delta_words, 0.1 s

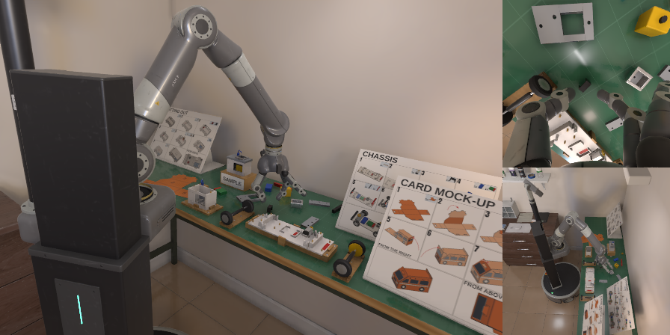R 108 473 1059, 5 100 8, 95 -7 31, 39, tips 0 -32 176, 30 122 159, 0 30 178, -30 121 160. Base. Camera 539, 2 33 95, 100 -7 0

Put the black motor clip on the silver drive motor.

R right 1 up 3 tipnear 2 ccw 19 open 1t500500500i500502498m500500500r500503497 B500500500
